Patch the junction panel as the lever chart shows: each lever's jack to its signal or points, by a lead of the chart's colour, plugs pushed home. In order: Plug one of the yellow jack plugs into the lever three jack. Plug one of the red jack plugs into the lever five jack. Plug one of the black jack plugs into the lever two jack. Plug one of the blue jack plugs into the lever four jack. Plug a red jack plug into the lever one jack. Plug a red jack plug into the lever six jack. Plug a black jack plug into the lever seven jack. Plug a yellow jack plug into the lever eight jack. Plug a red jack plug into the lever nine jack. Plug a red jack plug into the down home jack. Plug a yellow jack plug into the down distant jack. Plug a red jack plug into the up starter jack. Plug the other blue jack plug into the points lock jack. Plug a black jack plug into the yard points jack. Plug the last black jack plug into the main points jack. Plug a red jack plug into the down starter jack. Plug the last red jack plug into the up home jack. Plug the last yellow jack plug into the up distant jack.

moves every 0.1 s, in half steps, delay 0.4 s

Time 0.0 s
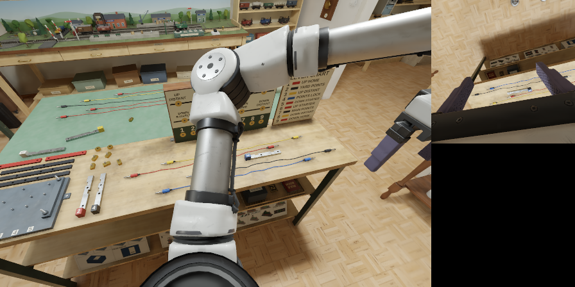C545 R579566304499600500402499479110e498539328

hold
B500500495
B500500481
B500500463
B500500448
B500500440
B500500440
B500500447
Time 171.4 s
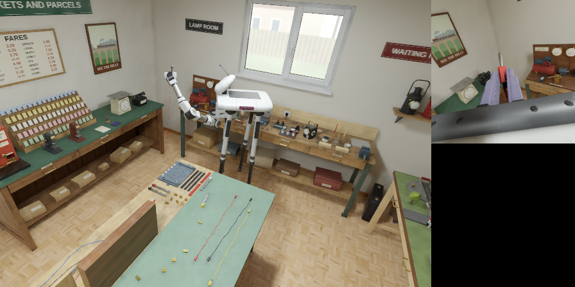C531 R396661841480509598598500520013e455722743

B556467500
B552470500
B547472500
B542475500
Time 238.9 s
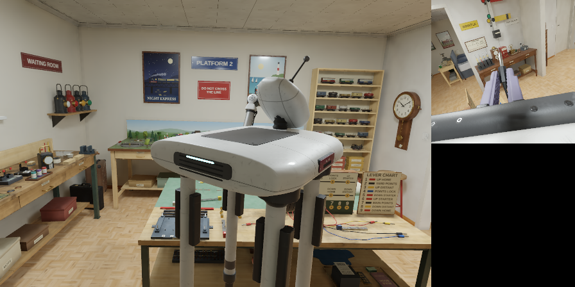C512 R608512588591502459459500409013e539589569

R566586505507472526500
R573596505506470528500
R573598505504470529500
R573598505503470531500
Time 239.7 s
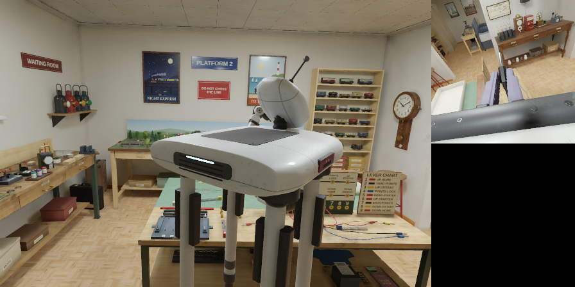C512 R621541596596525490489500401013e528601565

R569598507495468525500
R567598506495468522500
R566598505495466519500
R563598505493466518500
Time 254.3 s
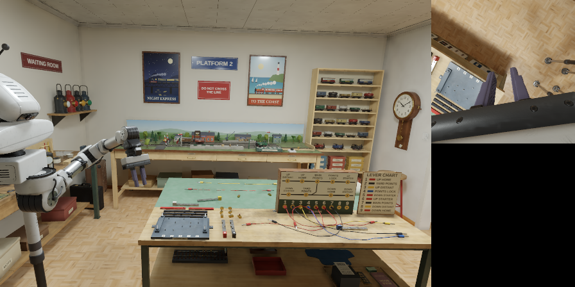C512 R423603503525594476431501428025e338585560

B505518500
B506519500
B506521500
B507522500
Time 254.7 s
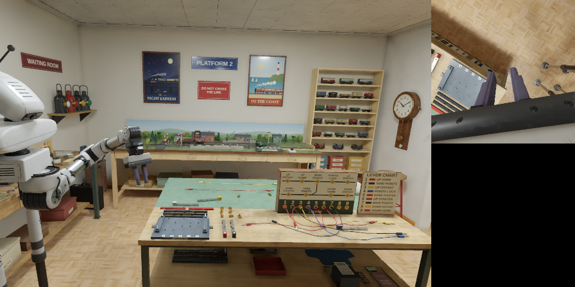C512 R423603509525594476431501428025e339585565

B507524500
B508526500
B508528500
B509529500
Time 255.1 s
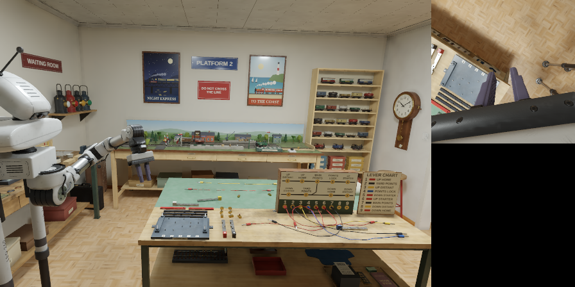C512 R424603517525594476431501428025e340585574

B509530500
B510532500
B510533500
B511535500
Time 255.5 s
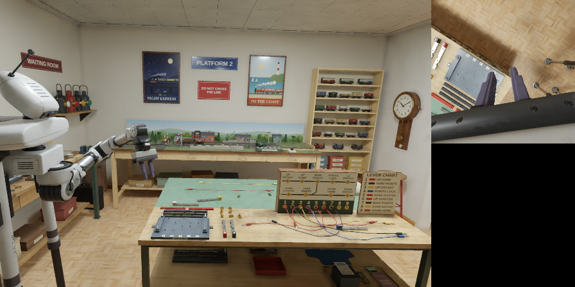C512 R425603527525594476431501428025e341585585

B511536500
B511537499
B511538500
B512540500
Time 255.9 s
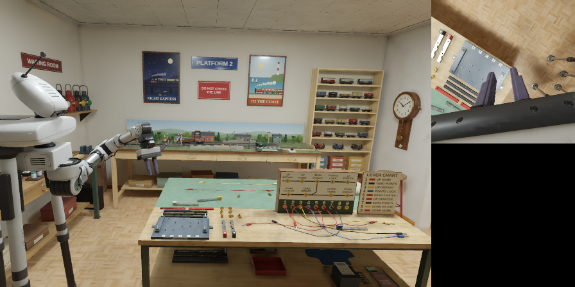C512 R427603543525594476431500428025e342585599

B512541500
B513542500
B513542500
B513543500
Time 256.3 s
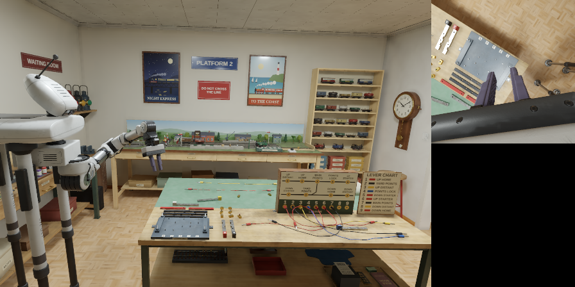C512 R428603559525594476431501428025e344585615

B513544500
B513545500
B514545500
B514546500
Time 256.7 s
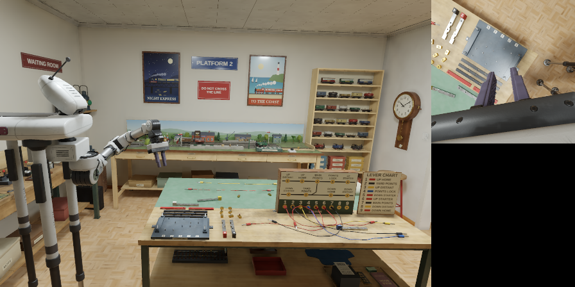C512 R430603578525594476431501428025e346585633

B514547500
B514547500
B514547500
B515548500
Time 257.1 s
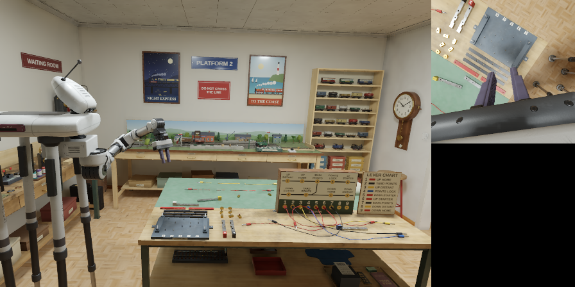C512 R432603598525594476431501428025e348585653

B515548500
B515548500
B514548500
B514548499
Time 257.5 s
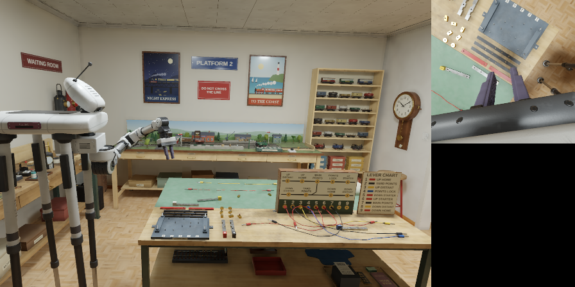C512 R434603619525594476431501428025e350585674

B514548500
B515548500
B515548500
B514547500
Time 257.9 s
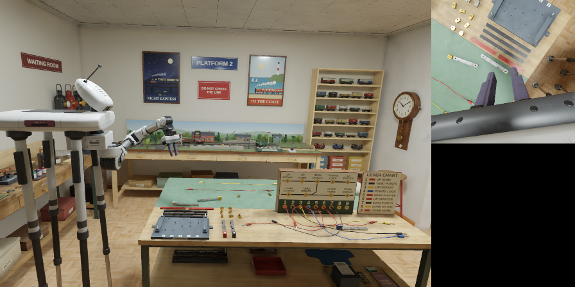C512 R436603640525594476431500428025e352585695

B514547500
B514546500
B514546500
B513545500
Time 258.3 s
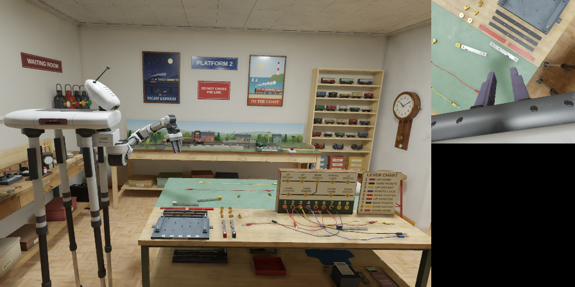C512 R438603661525594476431500428025e354585716

B513545500
B513544500
B513543500
B513542500
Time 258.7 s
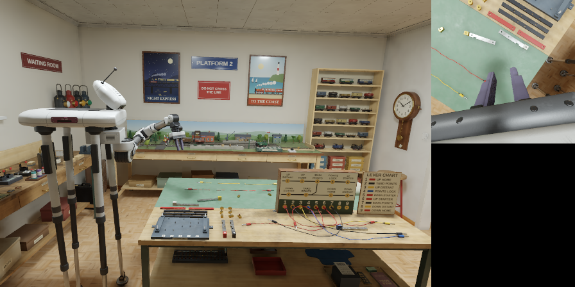C512 R440603681525594476431500428025e356585737

B513541500
B513541500
B512540500
B511538500
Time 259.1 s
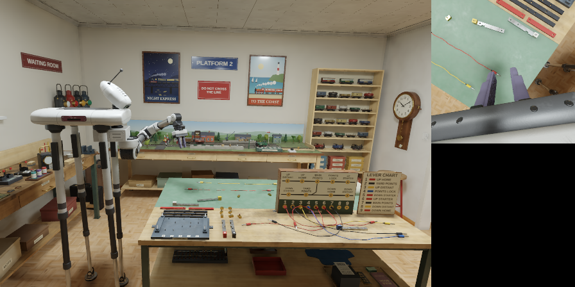C512 R442603701525594476431500428025e358585756

B511536500
B511535500
B510535499
B510533500
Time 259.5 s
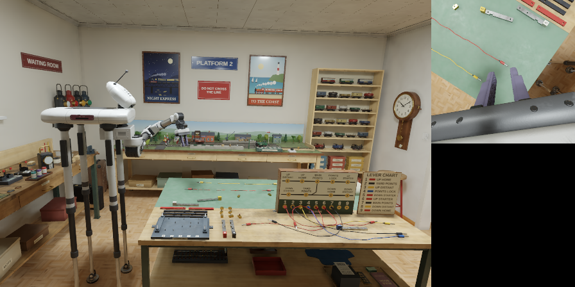C512 R444603719525594476431500428025e360585774

B510532500
B509530500
B508529500
B508527500
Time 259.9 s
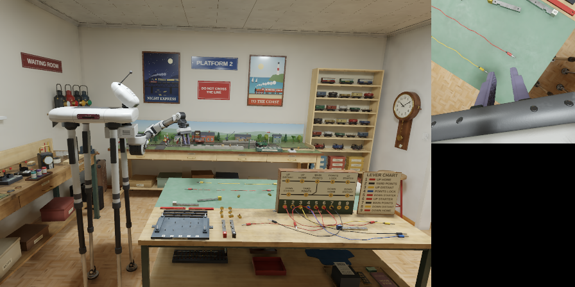C512 R446603732525594476431500428025e361585790

B508525500
B507524500
B507522500
B506521500
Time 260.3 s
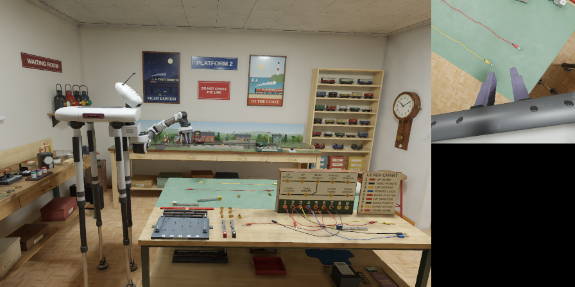C512 R447603745525594476431500428025e363585803

B506519500
B505517500
B505515500
B504513500
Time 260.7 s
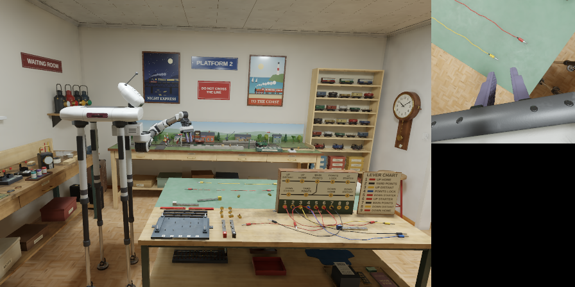C512 R448603756525594476431500428025e364585814

B503511500
B503510500
B502508500
B502506500
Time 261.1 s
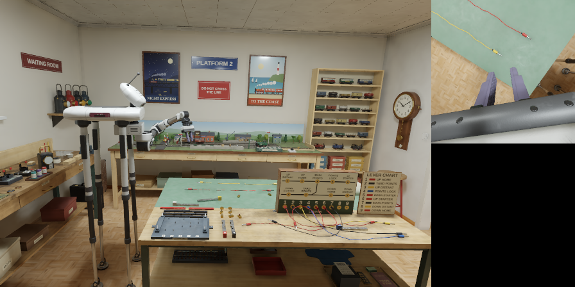C512 R449603765525594476431500428025e364585822

B501504500
hold
hold
hold
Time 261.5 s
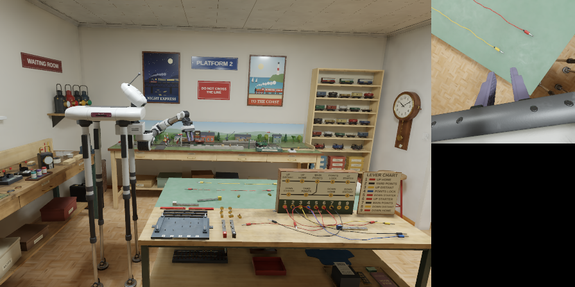C512 R449603769525594476431500428025e365585826

R502508498498508498518
R506518498498518498500
R512536496496534496500
R516550494492548494500
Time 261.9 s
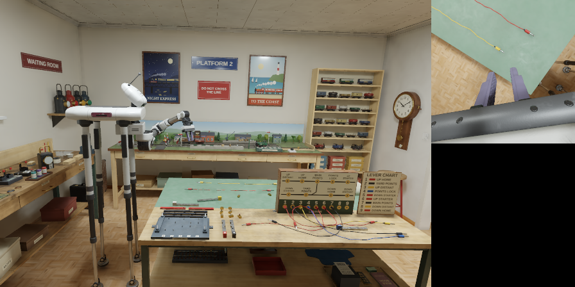C512 R449603769525594476431500428025e365585827

R518560492490556494500
R518562494490558496500
R518562492490558496500
R518562492490560496500
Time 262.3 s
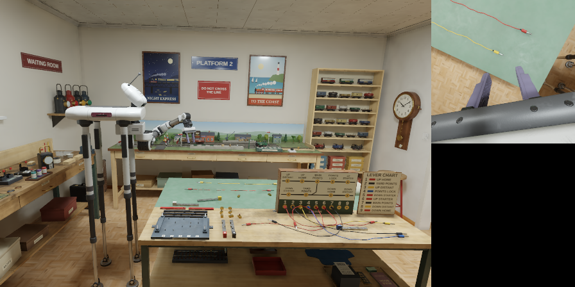C512 R451608769523593470419501442043e367591828

R518564494490560498500
R518564492490560500500e548532485
R518562492490560502500e544504487
R518562492490560502500e546480487
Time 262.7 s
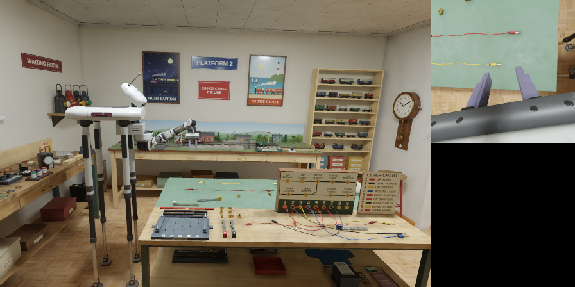C512 R454620767511589457403500475043e375607828

R518562492490558504500e548474485
R516562492490558504500e558476479
R516562492490560506500e568468471
R518562492490560506500e573460467
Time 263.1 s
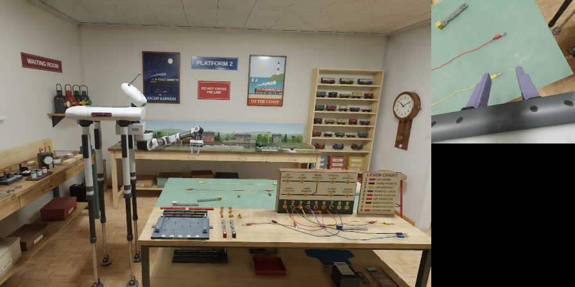C512 R458635765487585449403500525043e385615825

R518562494492560506500e579456457
R518564494494560508500e585460445
R518564494494560510500e587466435
R520566492494560510500e587476425
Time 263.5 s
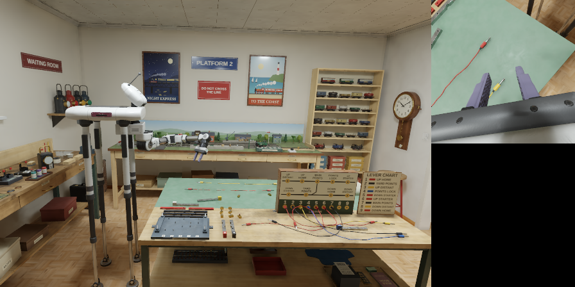C512 R462648764461580453423500563043e397610821

R524572492496560508500e589500417
R532582490498558506500e581526413
R538588485500548504500e569550417
R540586483502536500500
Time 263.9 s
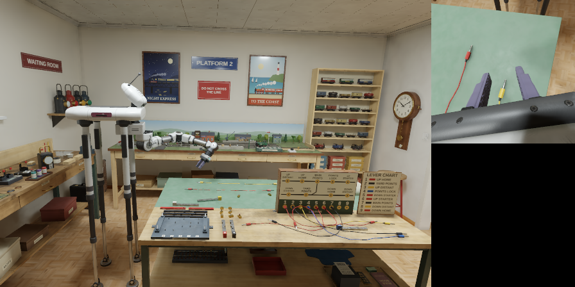C512 R465662763439574471457500590043e415602809

R532566488502524500500
R520540492500514498500
R510520498500506498500
hold
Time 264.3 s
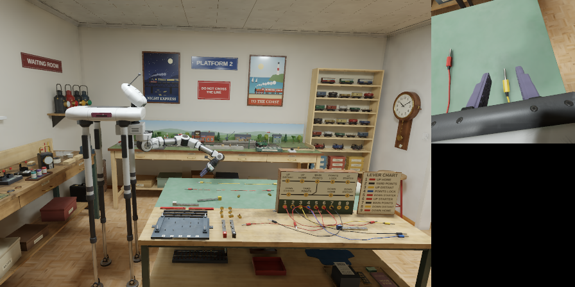C512 R473678761429570495493500600043e432606791

hold
hold
R500500498500500500479
R498502500500498500500
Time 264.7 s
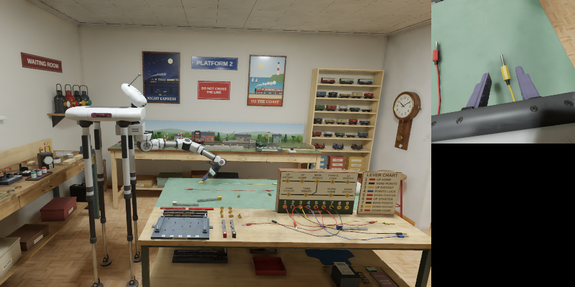C512 R476686759429570502502500600043e437613782

R496506500500494500500
R494508502500494500500
R494508502500494500500
R494508502500494500500
R494506502500494500500
R494506500500494498500
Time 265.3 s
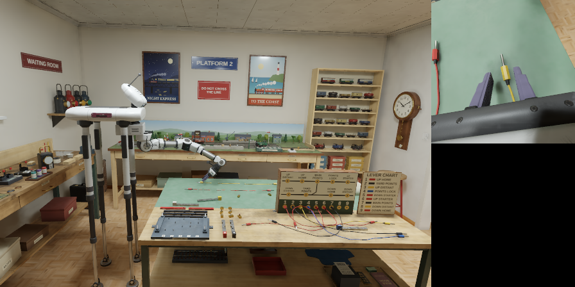C512 R476686759429570501501500600029e437613783

R494508500500494498500
R496510502500496500500
R498510502
R500510500
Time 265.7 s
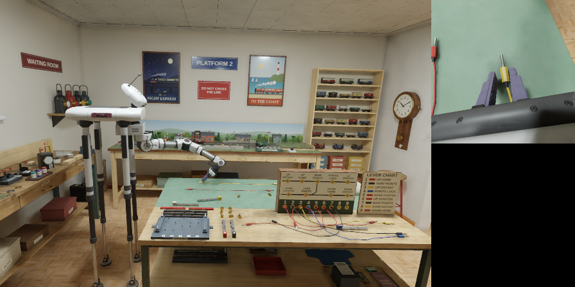C512 R475688760429571498496500600022e436614785

R500512500
R500512500
R500512500
R500512500
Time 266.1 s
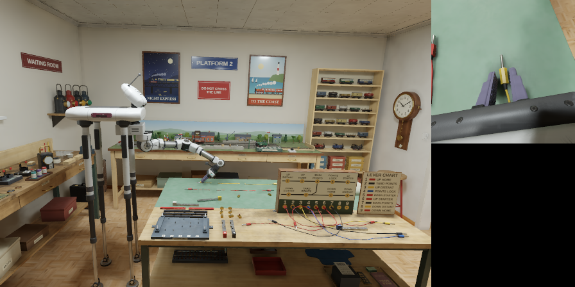C512 R474690760430571496493500600022e435615786

R500500500
hold
hold
hold
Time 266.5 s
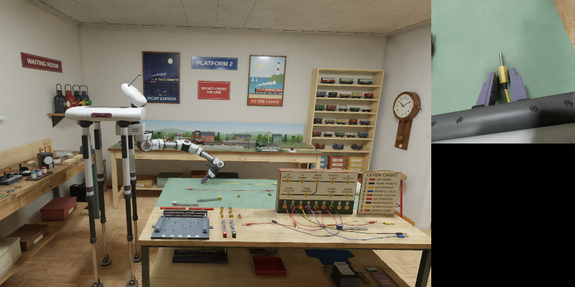C512 R474692760429571496494500600022e435616785

hold
hold
R502500500500500500477
hold
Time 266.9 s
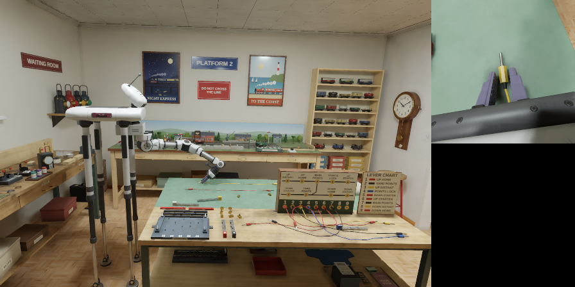C512 R474692760429571496494500600022e435616785

R500500500
hold
hold
hold
hold
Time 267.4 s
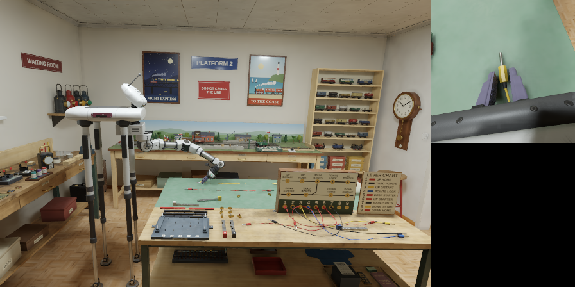C512 R474692760430571496494500600022e435616785

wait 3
R500480500
R500456500500498500500
R498422500500494500500
R494394500498488502500
R488374500498476502500e477414534
